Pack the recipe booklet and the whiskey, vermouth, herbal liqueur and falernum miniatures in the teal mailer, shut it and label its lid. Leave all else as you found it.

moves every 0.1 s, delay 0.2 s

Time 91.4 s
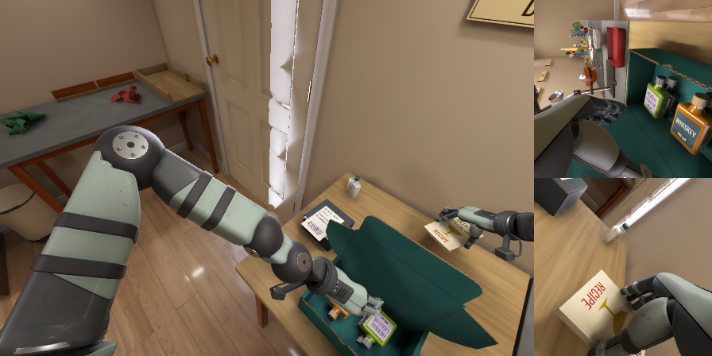C545 R630638335502600507464494593075t512496605i518583606m503583605r490578602e624571244 L545628293547577544431500572081t513510603i518411604m503410606r489410602e451550310 E507545

B499501499
B495504493
R499498499 B489511482
B481519468
B473527455
B466534445
B461540436
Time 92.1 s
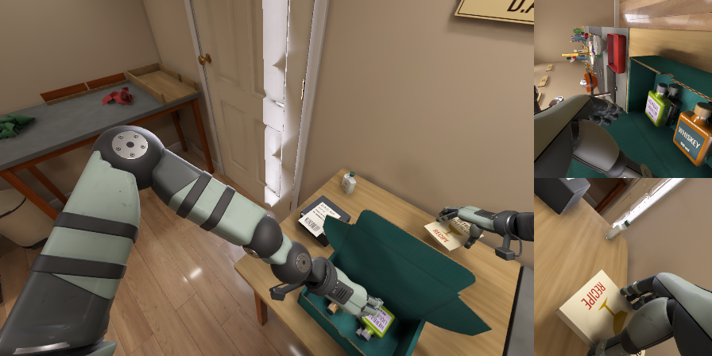C545 R629638334502600507464494593075t512496605i518583606m503583605r490578602e622570239 L545628293547577544431500572081t513510603i518411604m503410606r489410602e449550308 E507545

B458545429
B456548423
B454550420
B453550420
B454549421
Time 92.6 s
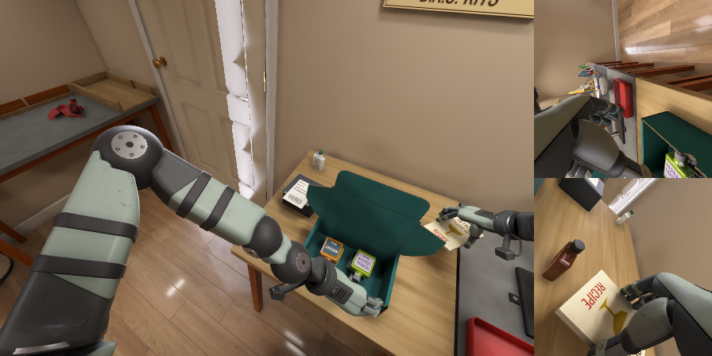C545 R629638335502600507464494593075t512496605i518583606m503583605r490578602e623571245 L545628293547577544431500572081t513510603i518411604m503410606r489410602e450550310 E507545

B456547425
B460543430
B464538439
B469532448
B475525459
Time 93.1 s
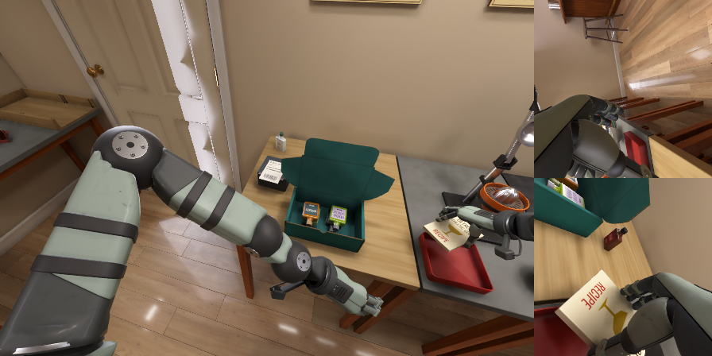C545 R630638335502600507464494593075t512496605i518583606m503583605r490578602e623571242 L545628294547576544431500572081t513510603i518411604m503410606r489410602e451550311 E507545

B483517471
B491509485
hold
hold
Ri500501500
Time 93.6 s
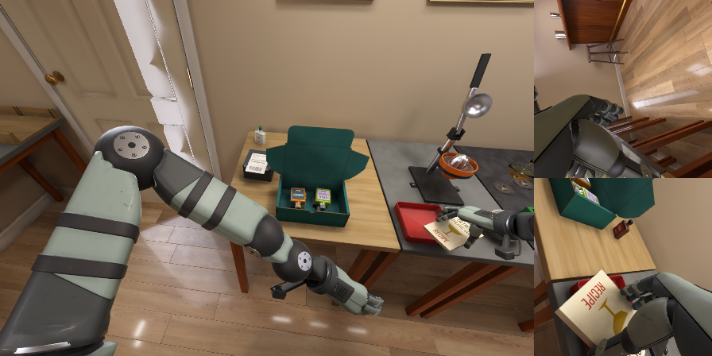C545 R631638335502600507464494593075t512496605i518583606m503583605r490578602e625571246 L546628294547576544431500572081t513510603i518411604m503410606r489410602e452551311 E507545

hold
hold
hold
hold
hold
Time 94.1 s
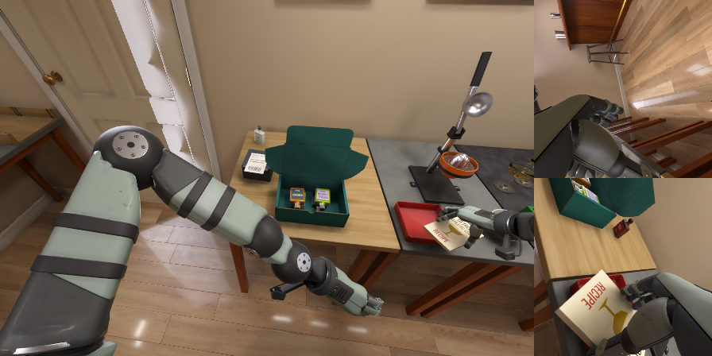C545 R630638335502600507464494593075t512496605i518583606m503583605r490578602e624571244 L545628293547577544431500572081t513510603i518411604m503410606r489410602e451550310 E507545

hold
hold
hold
hold
hold
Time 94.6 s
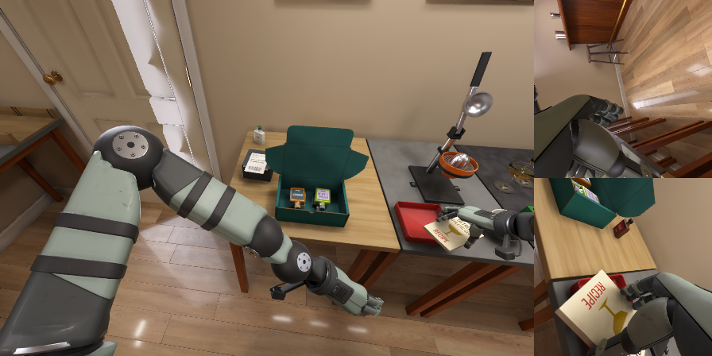C545 R630638335502600507464494593075t512496605i518583606m503583605r490578602e624571244 L545628293547577544431500572081t513510603i518411604m503410606r489410602e451550310 E507545

hold
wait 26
R488498504500504500500
R475498510501507500500
R462497515502508501500
R456497518502508501500
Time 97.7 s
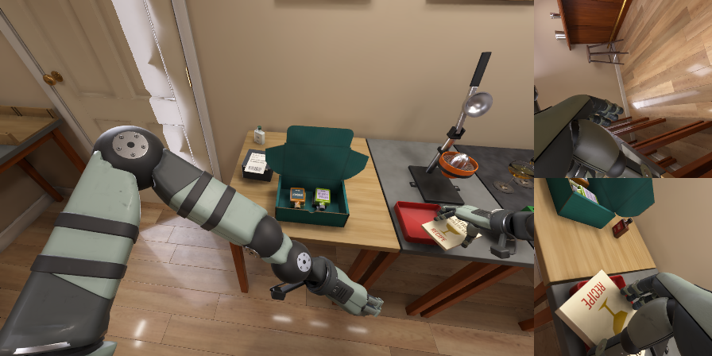C545 R627638336502600507468494594075t512496605i518583606m503583605r490578602e624571245 L545628294547577544431500572081t513510603i518411604m503410606r489410602e451550310 E507545

R451497521502507501500
R448497522502507500500
R447498522501507501500
R448497522501506501500e486496534
R448497522501506501500e483497536
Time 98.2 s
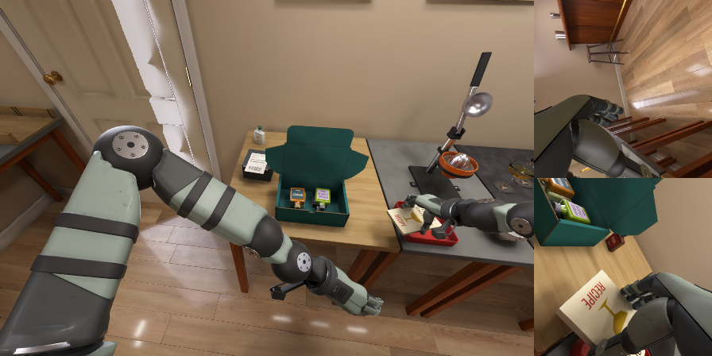C545 R601637348502599510482491598075t512496605i518583606m503583605r490578602e621568254 L545628293547577544431500572081t513510603i518411604m503410606r489410602e451550310 E507545

R448497521501506501500e479496539
R448497521500505501500e475493539
R448497521499505500500e470495541
R448497522499505500500
R448497522499505501500
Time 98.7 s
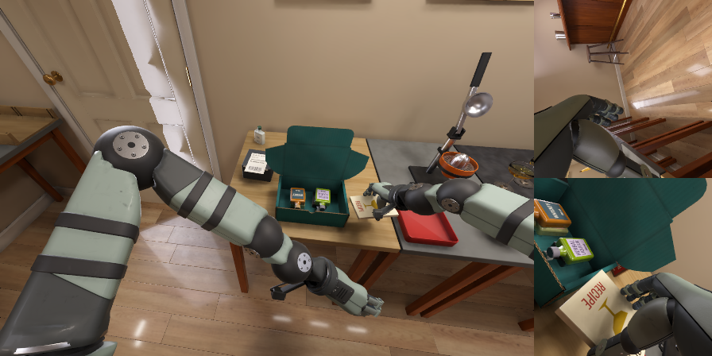C545 R575636359502599510492490599075t512496605i518583606m503583605r490578602e609565274 L545628293547577544431500572081t513510603i518411604m503410606r489410602e451550310 E507545

R448497523498505501500t498507501m501492500
R449497523498506501500
R450498522498506501500
R454499521498506501500e450507528
R461501519498507501500
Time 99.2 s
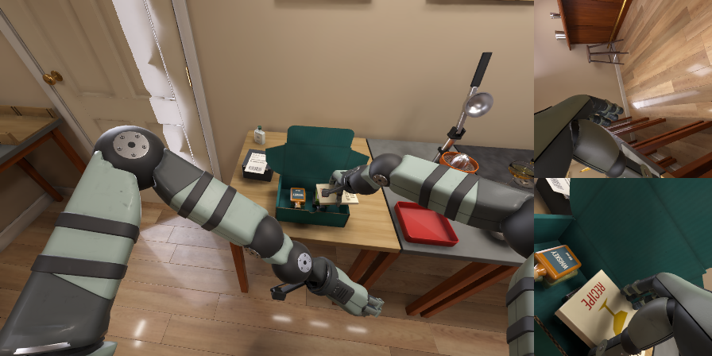C545 R552636370501600507501493600075t511496605i518583606m504583605r490578602e592564289 L546628293547577544431500572081t513510603i518411604m503410606r489410602e452550310 E507545

R472503516498507501500t500507502i499500500
R485503509499505500500
R495500502500502500500
hold
hold
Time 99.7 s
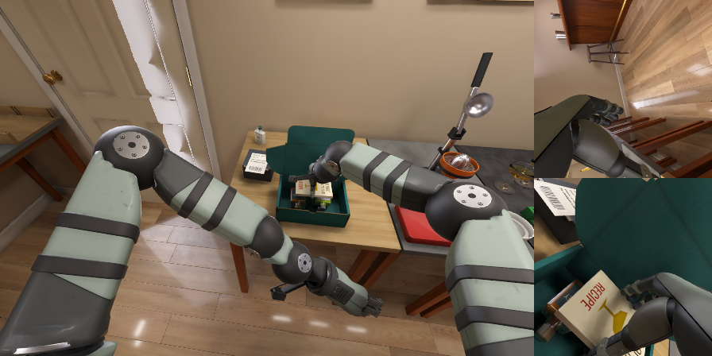C545 R537637378501600503512497599075t511495605i517583606m504583605r490578602e571567299 L546628293547576544431500572081t513510603i518411604m503410606r489410602e452550309 E507545

R500499499t501507501
hold
hold
hold
hold
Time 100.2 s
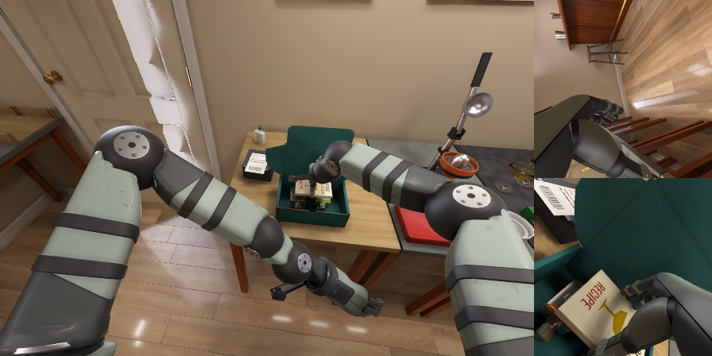C545 R537637378500600504511496599075t512495605i517583606m504583605r490578602e571567299 L546628293547577544431500572081t513510603i518411604m503410606r489410602e452550310 E507545

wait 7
Ri501500500m499492501
hold
R500506499t499506501i501499500
R500517500
R500525501
R500526503
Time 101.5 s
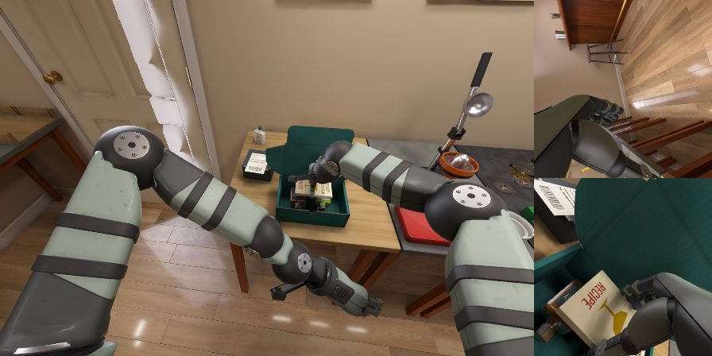C545 R537638378500600504511496599074t512496605i518582606m503583606r490578602e571567299 L546628293547576544431500572081t513510603i518411604m503410606r489410602e452550310 E507545

R500522503
R500517501
R500509499
Rt499508502m501494500
Rt501509502
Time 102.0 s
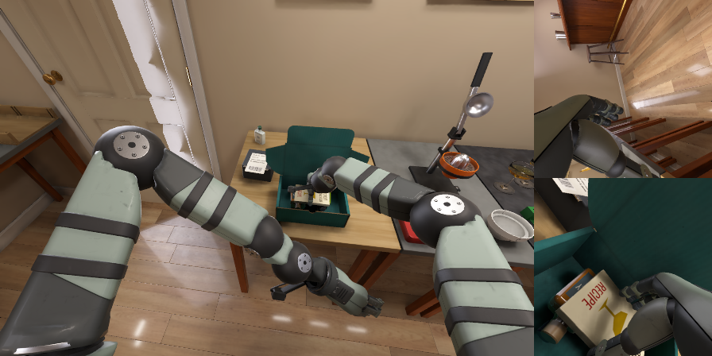C545 R537649380500600504512496599074t512495604i518579607m502582606r490578602e569574300 L546628293547576544431500572081t513510603i518411604m503410606r489410602e452550310 E507545

hold
hold
hold
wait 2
Rt499508502i500502500m501494500
hold
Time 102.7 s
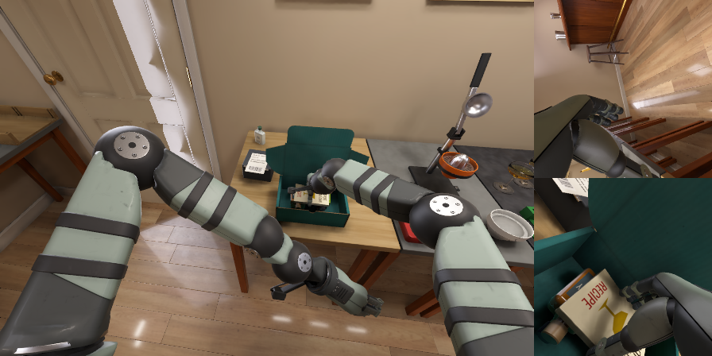C545 R537650381501600505512495599074t513495605i518580607m503583605r490578602e569574301 L546628294547576544431500572081t513510603i518411604m503410606r489410602e452550310 E507545

hold
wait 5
Rt498507501i500499500
hold
hold
hold
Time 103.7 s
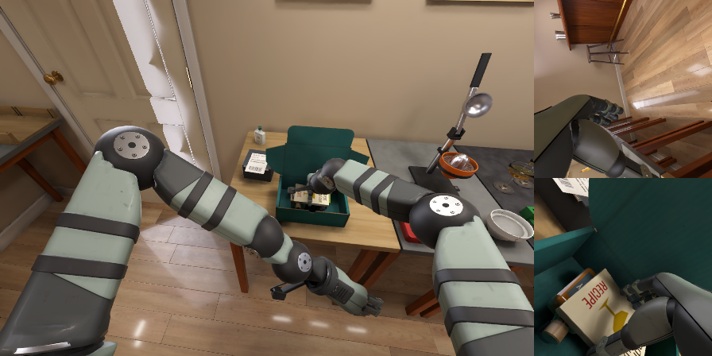C545 R537650381501600505512495599074t512496605i518581607m503584605r490578602e569574301 L546628294547576544431500572081t513510603i518411604m503410606r489410602e452550310 E507545

hold
hold
hold
hold
R500504498
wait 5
R500503498t500505501m500495500
R500502498t500502500m500498500
R500501498t500499500i500501500m500501500
R500499498r500501500
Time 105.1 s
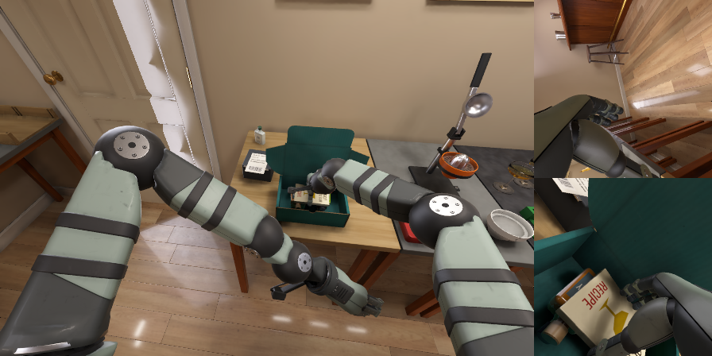C545 R537650381500600505512495599075t512495605i518581606m503583605r490578602e569574300 L546628294547576544431500572081t513510603i518411604m503410606r489410602e452550310 E507545

R500496497t500499500i500501500m500501500r500502500
R499492497t500499500i500502500m500502500
R499485496t500497499i500503499m500504500r500504500
R499478495t500494498i500508497m500508499r500509500
R499474493t500490496i500512495m501510497r500515497
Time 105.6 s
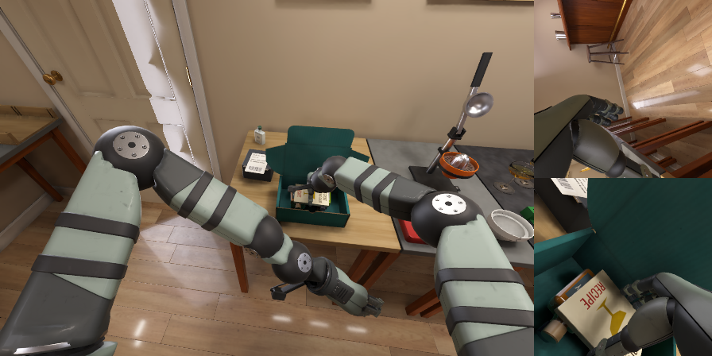C545 R537648380501600504511496599078t512493604i518583606m503585605r490579602e569573300 L546628293547577544431500572081t513510603i518411604m503410606r489410602e452550310 E507545

R499474492t501492496i500511495r500514497e505489498
R499483494i500509496
hold
Rt501499499i500505497
Rt500499500
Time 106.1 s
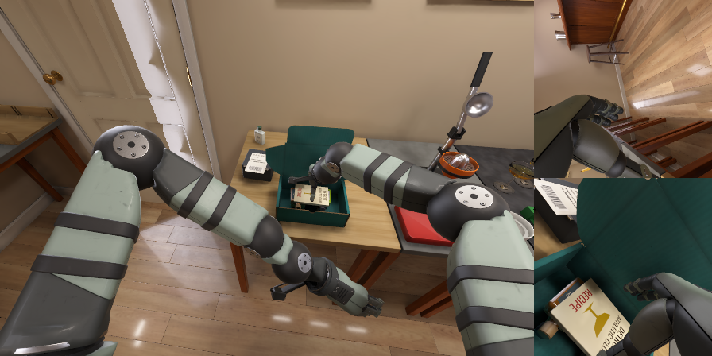C545 R537637377500600504511496599081t513484600i517591603m503596602r490596599e572567299 L546628293547576544431500572081t513510603i518411604m503410606r489410602e452550310 E507545

hold
hold
hold
R501500498
hold
hold
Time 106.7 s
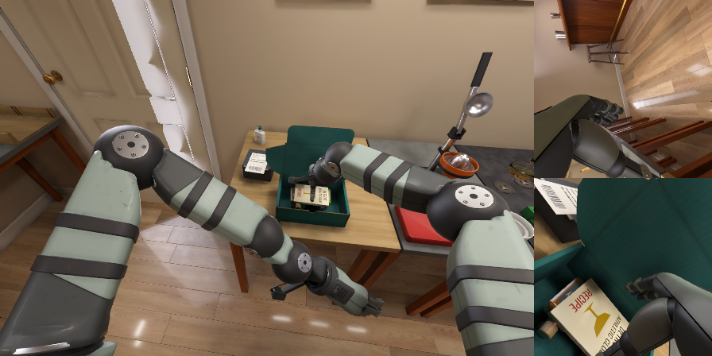C545 R537637377500600504511496599081t513483600i517592603m503596602r490596599e572567299 L546628293547576544431500572081t513510603i518411604m503410606r489410602e452550310 E507545

R499499499
hold
hold
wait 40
R500497498t500501500i500502498m500499500r500498501 L499499499499499499500t500497501i500501501r500501500
R502487494504501500500t500505502i500494502m500496502r500494503 L499499501496495497500t500492501i500507501m500504499r500504500
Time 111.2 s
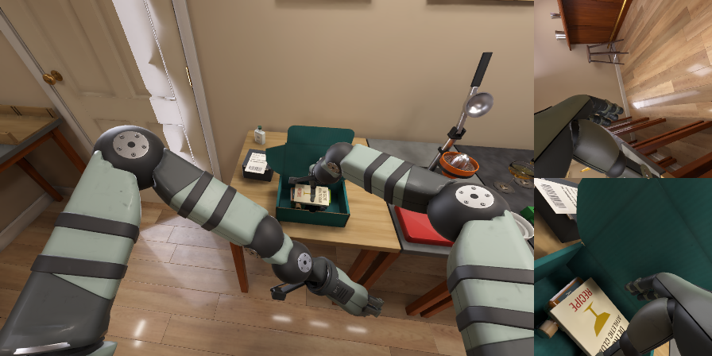C545 R537637377500600504511496599081t513483600i517592603m503596602r490596599e572567299 L546628293547577544431500572081t513510603i518411604m503410606r489410602e452550310 E507545

R505474490508501499500t500508504i500490502m500492503r500490503 L497499503491490494500t500489501i500511501m500507500r500507500
R508460487510500498500t500511504i500489502m500490503r500489502 L494498509487485491500t500488500i500511500m500510499r500510500
R509452485510500497500t500510503i501491500m500489502r500488500 L489498515484482489500t500488500m500511500r500511500
R511447487510501498500t500511501m500490500r500489500e520477485 L483497524483480488500t500495500i500505499m500511500r500511500
R513446491510500499500t500510500m500490500r500489500 L478497532482479487500t500495500i500504500m500505500r500510500
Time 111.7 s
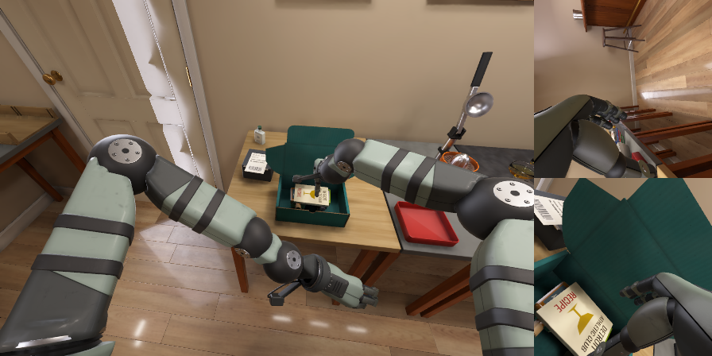C545 R539625374502599514512485598079t513491604i517578607m503587605r490585602e578561295 L544627296547578541421517559064t513498604i517424606m503419605r489418602e446555311 E507545

R516446497509499500500t500508500i500497499m500489500r500495500 L474496540481479487500t500497500i500506500m500505500r500505500
R518446503508499500500t500505499i500498499m500495500r500495500 L472496544481479487500i500501500m500501500r500503500
R519449512507499502500t500504498i500497499m500495500r500496500 L472495545481479487500t500493500i500503500m500502500
R518454522505498504500t500502500i500496500m500496500r500496500 L472495545481479487500t500499500i500501500m500502500e464523487
R514466535503497507500t500504500i500497500 L472495547482479487500t500498500i500502500m500501500e470520487
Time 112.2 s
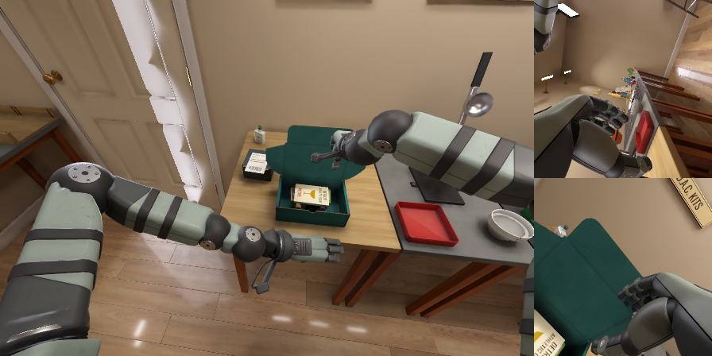C545 R548598373503595530511469595057t513504605i518573605m504574605r490573602e588549287 L532626315552579533414549516051t513492604i517429605m503427605r489429602e424568311 E507545

R509479543501497508500t500503500i500497500m500499500 L473495547482479487500t500502500m500502500
R504491541501497508500t500508500i500496500m500499500 L474494547482479487500m500502500
R502500532503497507500t500501500i499500500 L474495547481479487500
R502501518i500501500 L474493546481478487500t500501500
Rt500498500 L474493545481478487500
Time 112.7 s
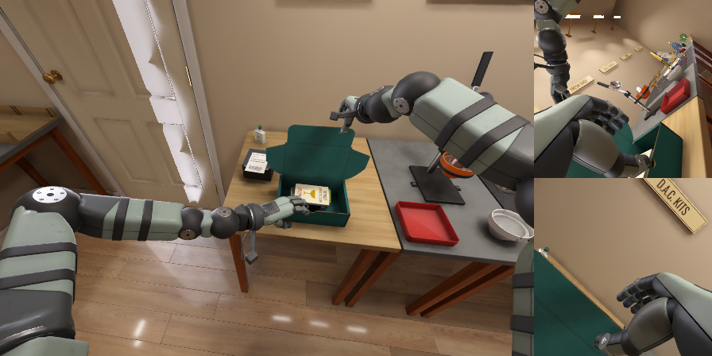C545 R553585394488593534511467594046t513511605i518568605m504570605r490570602e583549289 L516623342560576527434565462047t513490605i517431605m503430605r489430602e408576303 E507545

L473493545482479487500
L472493545482479488500e496503497
Re499504503 L471494545481478488500e497503498
R500500499500500501500 L470495544481478487500
L470495542481479487500
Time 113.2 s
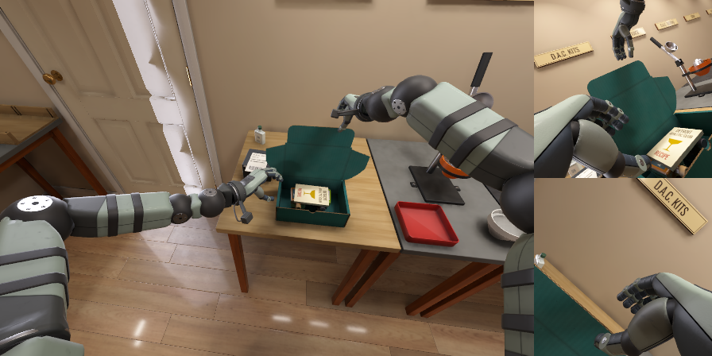C545 R553586395487593536511466593048t513509605i518570605m504570605r490570602e583551290 L503620364566570526467558425047t513490605i517431605m503430605r489430602e405578301 E507545

L469492542481479487500
L470493537481478488500
L474494532481478488500
L481496524482479488500
L486497517483480488500
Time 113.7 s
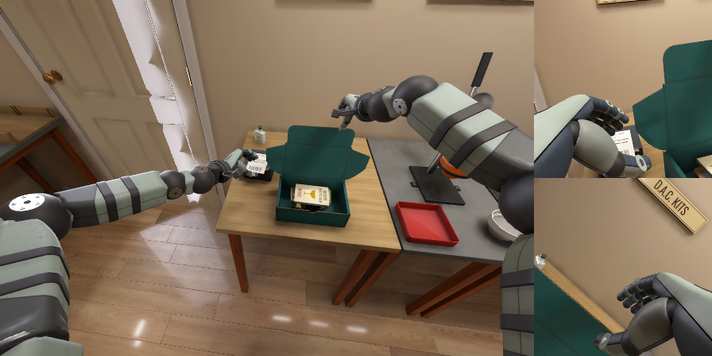C545 R553586395487593535511466593048t513509605i518570605m504570605r490570602e583551290 L487617386571564529511530405047t513491605i517431605m503430605r489430602e405576301 E507545

L492497509486483490500
L496498504489487492500e508501505
L499499500493492496500
hold
L501498498500500500500
